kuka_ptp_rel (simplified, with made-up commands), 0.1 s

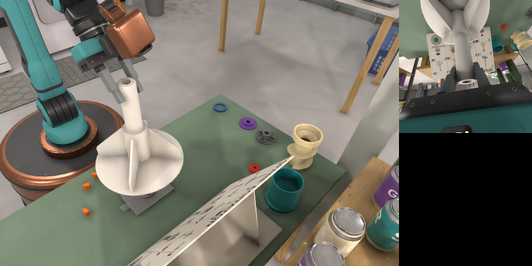R joints 14 -6 99 6 53 -11, 705 -146 370, 56 -6 -82, 10 99 0, 38. Base. Camera 1092 -475 724, -39 61 -69, 84 55 2

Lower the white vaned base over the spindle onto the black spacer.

PTP_REL {A1 0.00, A2 0.06, A3 1.70, A4 0.16, A5 -1.74, A6 -0.25}
GRIP(32.2)
